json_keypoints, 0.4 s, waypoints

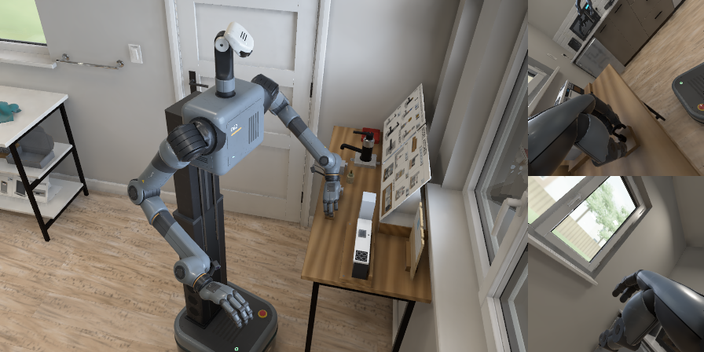R 401 -441 1074, 70 -13 -70, 69 -13 71, 63, tips 17 7 124, 27 86 125, 6 86 125, -16 86 121. L 346 343 891, 16 9 -98, -35 94 3, 23, tips 17 -27 123, 25 -67 125, 6 -67 124, -13 -40 67. Base. Camera 885 -1121 2240, -41 68 -61, 85 53 2
{"right": {"points": [316.8, -425.7, 1158.1, 371.9, -435.6, 1044.2, 429.4, -446.3, 1103.1], "thumb": [17.0, 6.6, 123.6], "index": [27.1, 86.0, 124.6], "middle": [5.6, 86.3, 124.7], "ring": [-16.1, 86.1, 121.0]}, "left": {"points": [327.1, 332.2, 1008.8, 338.9, 363.5, 891.5, 354.0, 323.4, 890.2], "thumb": [16.6, -27.3, 123.4], "index": [25.3, -66.8, 124.6], "middle": [5.6, -66.6, 124.3], "ring": [-13.1, -40.2, 66.7]}, "base": [0.0, 0.0, 0.000]}

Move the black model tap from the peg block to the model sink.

{"right": {"points": [316.5, -425.9, 1158.2, 371.7, -435.7, 1044.2, 429.1, -446.4, 1103.2], "thumb": [16.9, 6.4, 123.6], "index": [27.4, 85.6, 124.6], "middle": [5.6, 86.5, 124.8], "ring": [-16.4, 86.0, 120.9]}, "left": {"points": [326.1, 332.2, 1001.0, 338.5, 362.3, 883.8, 352.3, 325.3, 882.4], "thumb": [16.6, -30.3, 123.4], "index": [25.3, -63.8, 124.6], "middle": [5.6, -64.6, 124.3], "ring": [-13.3, -40.1, 66.8]}}
